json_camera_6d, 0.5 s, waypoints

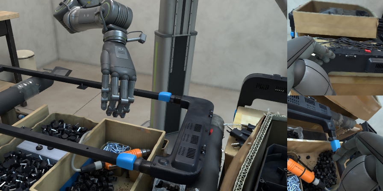R -79 22 698, -28 89 35, 41 44 -80, 75, tips 18 9 148, 25 102 150, 5 103 149, -15 103 145, -33 105 130. L 674 -63 808, -68 66 32, 10 -35 93, 114, tips 18 13 147, 25 -124 148, 5 -124 149, -15 -125 145, -33 -123 122. Camera 596, 4 -89 -46
{"right": {"position": [-0.079, 0.022, 0.698], "rotation": [0.866, 0.085, 0.492, 0.410, 0.441, -0.798], "gripper": 0.075, "thumb": [0.018, 0.009, 0.148], "index": [0.025, 0.102, 0.150], "middle": [0.005, 0.103, 0.149], "ring": [-0.015, 0.103, 0.145], "little": [-0.033, 0.105, 0.130]}, "left": {"position": [0.674, -0.063, 0.808], "rotation": [-0.725, -0.666, -0.175, 0.101, -0.354, 0.930], "gripper": 0.114, "thumb": [0.018, 0.013, 0.147], "index": [0.025, -0.124, 0.148], "middle": [0.005, -0.124, 0.149], "ring": [-0.015, -0.125, 0.145], "little": [-0.033, -0.123, 0.122]}}

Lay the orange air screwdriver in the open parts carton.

{"right": {"position": [-0.077, 0.002, 0.690], "rotation": [0.867, 0.080, 0.491, 0.409, 0.447, -0.796], "gripper": 0.075, "thumb": [0.018, 0.010, 0.148], "index": [0.025, 0.102, 0.150], "middle": [0.005, 0.103, 0.149], "ring": [-0.015, 0.104, 0.145], "little": [-0.033, 0.104, 0.130]}, "left": {"position": [0.674, -0.063, 0.808], "rotation": [-0.730, -0.659, -0.182, 0.097, -0.363, 0.927], "gripper": 0.114, "thumb": [0.018, 0.013, 0.147], "index": [0.025, -0.124, 0.148], "middle": [0.005, -0.124, 0.149], "ring": [-0.015, -0.125, 0.145], "little": [-0.033, -0.123, 0.122]}}
